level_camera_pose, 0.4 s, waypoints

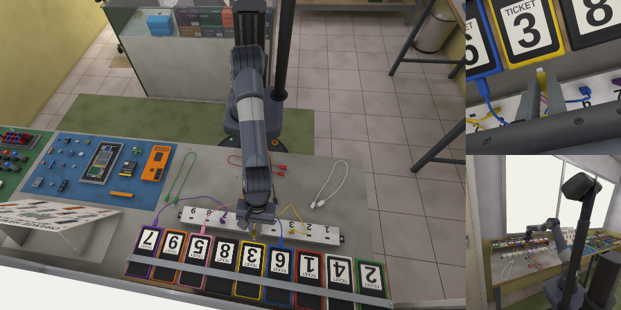R 5 796 219, -5 94 -34, -99 1 17, 12. Base. Camera 908, -7 84 54, 100 8 0
R501699305495594466401501517012 B500500500

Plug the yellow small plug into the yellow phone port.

R501699302495594466401501517000
